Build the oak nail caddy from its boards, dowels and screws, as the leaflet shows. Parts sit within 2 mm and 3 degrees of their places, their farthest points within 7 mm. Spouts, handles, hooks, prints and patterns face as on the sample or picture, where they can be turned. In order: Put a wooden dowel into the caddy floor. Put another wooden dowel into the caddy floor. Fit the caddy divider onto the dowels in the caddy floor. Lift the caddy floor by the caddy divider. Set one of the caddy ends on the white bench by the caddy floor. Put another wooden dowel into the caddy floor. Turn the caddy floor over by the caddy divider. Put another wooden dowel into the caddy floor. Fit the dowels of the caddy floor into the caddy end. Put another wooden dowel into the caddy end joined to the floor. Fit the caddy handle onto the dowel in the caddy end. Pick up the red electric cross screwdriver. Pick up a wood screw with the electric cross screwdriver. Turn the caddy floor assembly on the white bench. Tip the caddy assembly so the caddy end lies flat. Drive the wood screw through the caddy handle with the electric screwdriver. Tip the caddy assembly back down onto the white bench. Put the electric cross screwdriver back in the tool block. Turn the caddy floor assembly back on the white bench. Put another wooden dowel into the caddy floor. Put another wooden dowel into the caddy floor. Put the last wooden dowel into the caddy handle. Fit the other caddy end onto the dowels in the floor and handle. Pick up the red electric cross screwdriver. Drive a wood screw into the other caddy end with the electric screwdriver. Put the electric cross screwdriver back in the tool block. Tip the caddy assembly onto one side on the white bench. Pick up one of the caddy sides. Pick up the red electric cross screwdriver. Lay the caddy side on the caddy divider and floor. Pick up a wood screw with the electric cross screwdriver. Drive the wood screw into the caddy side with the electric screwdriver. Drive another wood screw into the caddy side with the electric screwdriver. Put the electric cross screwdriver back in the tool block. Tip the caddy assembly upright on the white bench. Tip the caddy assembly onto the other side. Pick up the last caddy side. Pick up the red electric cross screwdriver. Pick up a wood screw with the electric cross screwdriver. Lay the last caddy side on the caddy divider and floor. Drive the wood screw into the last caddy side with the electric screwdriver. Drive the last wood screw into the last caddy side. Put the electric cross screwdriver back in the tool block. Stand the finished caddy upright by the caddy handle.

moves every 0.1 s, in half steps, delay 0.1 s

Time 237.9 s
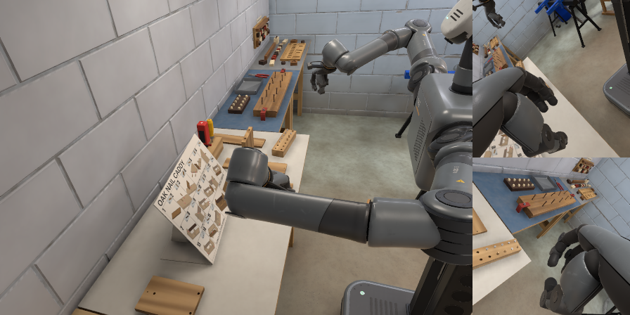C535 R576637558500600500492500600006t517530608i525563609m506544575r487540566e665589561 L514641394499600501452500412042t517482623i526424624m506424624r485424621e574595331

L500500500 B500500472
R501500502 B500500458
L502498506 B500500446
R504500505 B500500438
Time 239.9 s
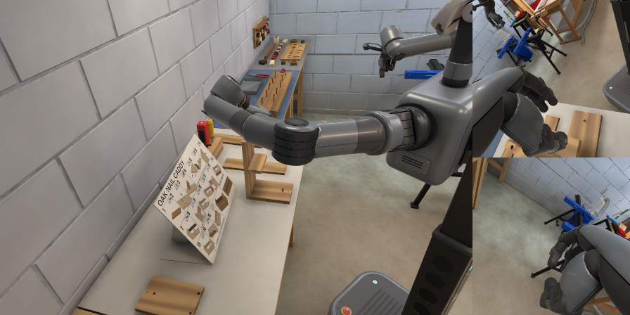C535 R649637587500600501548499588006t517530608i525563609m506544575r487540566e727589541 L508641484499600501412500453042t517482623i526424624m506424624r485424621e524595397

B558500500
B562500500
B564500500
B564500500
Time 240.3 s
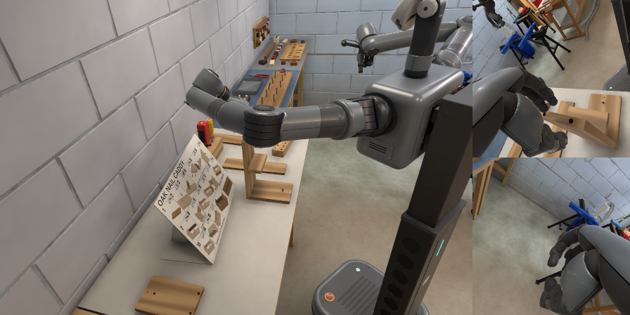C535 R631637611500600500548500588006t517530608i525563609m506544575r487540566e707589566 L490641508500600501412500453042t517482623i526424624m506424624r485424621e505595422

B562500500
B558500500
B552500500
B544500500
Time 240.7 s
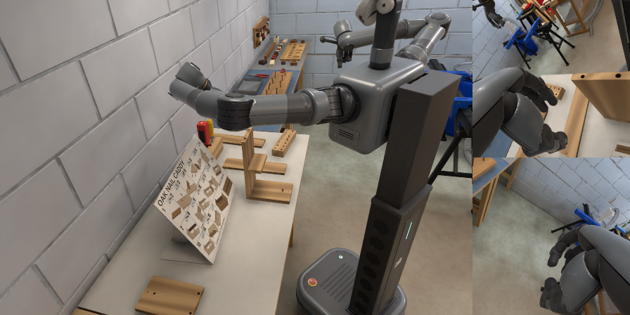C535 R616638630500600500548500588006t517530608i525563609m506544575r487540566e695589581 L475641526500600501412500453042t517482623i526424624m506424624r485424621e492595438

B535500500
B524500500
R505498494 B513500500
B504500502
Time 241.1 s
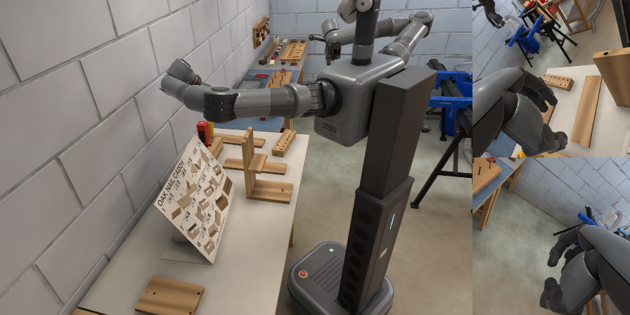C535 R607638641501600500548500588006t517530608i525563609m506544575r487540566e685589594 L466642537500600501412500453042t517482623i526424624m506424624r485424621e482595451

B499500508
B499500516
B500500526
R495500503 L494502500 B500500534
